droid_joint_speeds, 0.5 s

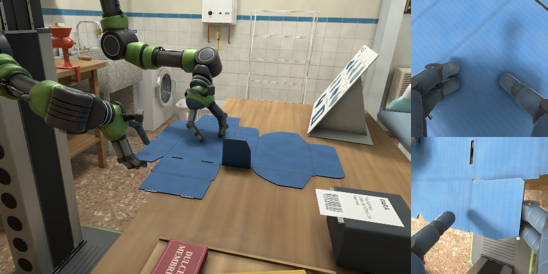R joints 19 -18 101 68 -96 56, 386 -139 882, 34 46 -82, 17 -89 -43, 61, tips 0 -39 146, 12 39 147, -12 38 147. L joints -8 4 86 46 -92 39, 528 36 883, 43 -35 -83, -73 -68 -9, 49, tips 0 34 145, 12 -33 147, -12 -33 147. Torso joints 740. Base. Camera 715 -779 1206, -23 90 -37, 97 25 3

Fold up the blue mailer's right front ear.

[-0.26, -0.09, 0.34, -0.04, 0.18, 0.32, 0.52, 0.000, 0.000, 0.000, 0.000, 0.000, 0.000, 0.000, 0.000, 0.000, 0.00, 0.00, 0.00, 0.00, 0.00, 0.00, 0.56, 0.000, 0.000, 0.000, 0.000, 0.000, 0.000, 0.000, 0.000, 0.000, 0.000, 0.000, 0.000, 0.000]
